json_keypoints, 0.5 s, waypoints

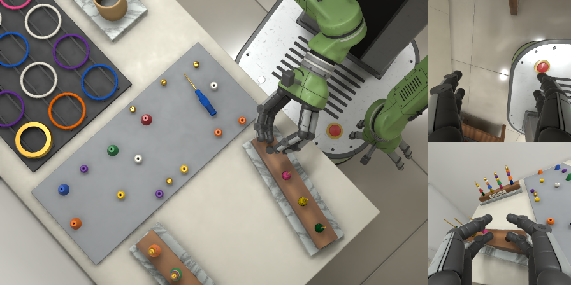R 373 18 875, 94 11 -33, -4 -91 -40, 24, tips 18 -20 147, 18 20 147, -18 20 147, -18 -20 147. L 140 239 393, -2 20 -98, 0 -98 -20, 126, tips 18 74 147, 18 -74 147, -18 -74 147, -18 74 147. Base. Camera 589 38 2146, -11 -9 -99, -59 81 0
{"right": {"points": [260.8, 5.1, 914.5, 374.2, 37.7, 883.4, 372.4, -2.3, 865.8], "thumb": [18.4, -19.9, 146.7], "index": [18.4, 19.8, 146.7], "middle": [-18.4, 20.1, 146.5], "ring": [-18.4, -19.9, 146.6]}, "left": {"points": [141.8, 214.3, 510.1, 139.7, 167.3, 377.7, 139.6, 310.3, 407.6], "thumb": [18.4, 74.0, 146.6], "index": [18.4, -74.1, 146.5], "middle": [-18.4, -74.1, 146.5], "ring": [-18.4, 74.1, 146.5]}, "base": [0.0, 0.0, 0.000]}

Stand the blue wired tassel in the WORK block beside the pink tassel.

{"right": {"points": [298.7, -78.2, 963.0, 385.0, -60.7, 878.7, 354.2, -80.3, 854.4], "thumb": [18.4, -20.0, 146.7], "index": [18.4, 19.9, 146.6], "middle": [-18.4, 20.2, 146.2], "ring": [-18.4, -19.6, 145.9]}, "left": {"points": [142.1, 214.2, 510.1, 139.9, 167.3, 377.7, 139.8, 310.3, 407.5]}, "base": [0.2, -0.1, 0.000]}
